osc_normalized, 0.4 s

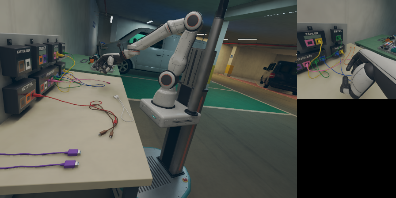R 442 -304 977, 54 12 -83, 35 -93 9, 10, tips 24 44 155, 25 89 157, 8 62 105, -14 57 94, -30 56 85. Base. Camera 692 813 1210, -50 -81 -31, -86 47 18

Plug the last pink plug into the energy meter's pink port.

[-0.119, -0.066, -0.069, 0.044, 0.032, 0.198, 0.85, 0.000, 0.000, 0.000, 0.000, 0.000, 0.000, 0.000, 0.000, 0.000, 0.000, 0.000, 0.000, 0.000, 0.000, 0.000, 0.000, 0.000, 0.000]
